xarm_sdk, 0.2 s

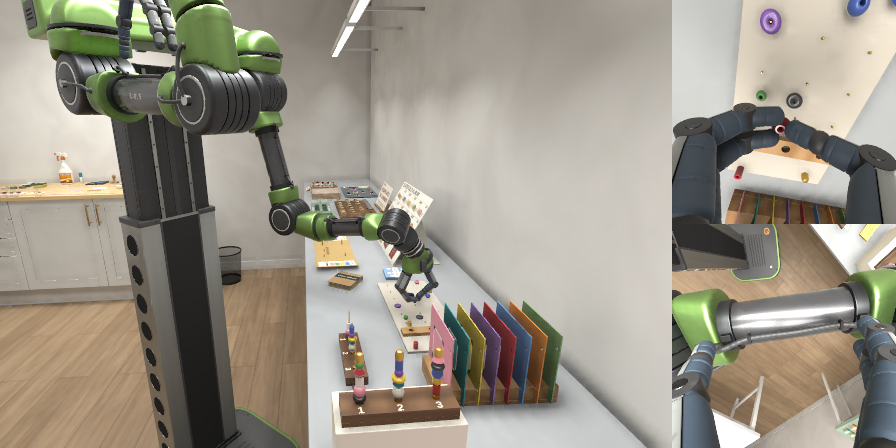R 267 -211 1560, 0 0 -100, 100 0 0, 126, tips 0 -75 146, 12 74 147, -12 74 147. L 556 330 929, 1 0 -100, 62 78 0, 2, tips 0 9 129, 12 -8 131, -12 -11 132. Base. Camera 983 -590 1437, -59 76 -27, 79 61 -1
right.set_servo_cartesian([266.7, -211.0, 1560.3, -179.9, 0.0, 90.0])
right.set_gripper_position(850)
right.move_thumb(0.0, -74.8, 145.6)
right.move_index(11.5, 73.6, 146.7)
right.move_middle(-11.5, 73.6, 146.7)
left.set_servo_cartesian([556.5, 329.7, 928.6, 179.7, 0.2, 141.5])
left.set_gripper_position(12)
left.move_thumb(0.0, 9.3, 128.8)
left.move_index(11.5, -8.5, 130.9)
left.move_middle(-11.5, -10.8, 132.2)
base.move(0.0, 0.0, 0.0)

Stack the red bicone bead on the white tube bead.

right.set_servo_cartesian([266.9, -210.9, 1560.3, -179.9, -0.1, 90.0])
left.set_servo_cartesian([535.0, 269.7, 950.9, 179.8, 0.2, 140.0])
left.set_gripper_position(0)
left.move_thumb(0.0, 7.8, 128.0)
left.move_index(11.5, -7.4, 130.2)
left.move_middle(-11.5, -7.3, 130.0)
base.move(-0.1, -0.3, 0.0)
